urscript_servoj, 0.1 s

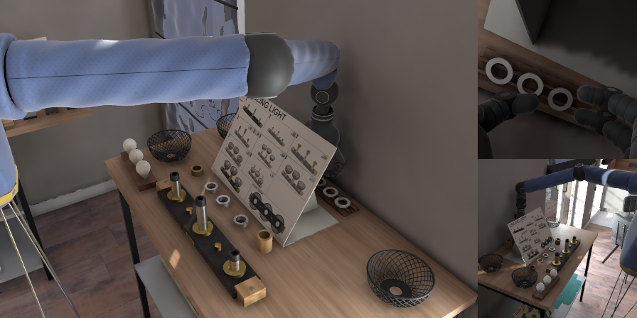R joints 89 25 -110 65 -71 7 21, 951 -226 74, 1 0 -100, -35 94 0, 44, tips 0 -34 159, 15 32 160, -15 32 160. Torso joints 831. Base. Camera 179 -1085 877, 42 72 -55, 86 -51 -2
servoj([1.5596, 0.4294, -1.9221, 1.1261, -1.2386, 0.1291, 0.3650])
rq_move(182)
set_thumb([0.000, -0.034, 0.159])
set_index([0.015, 0.032, 0.160])
set_middle([-0.015, 0.032, 0.160])
set_torso([0.831])
set_base([0.000, 0.000, 0.0000])

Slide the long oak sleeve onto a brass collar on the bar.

servoj([1.5570, 0.3890, -1.9055, 1.1169, -1.2535, 0.1249, 0.3942])
set_base([0.000, 0.000, -0.0002])
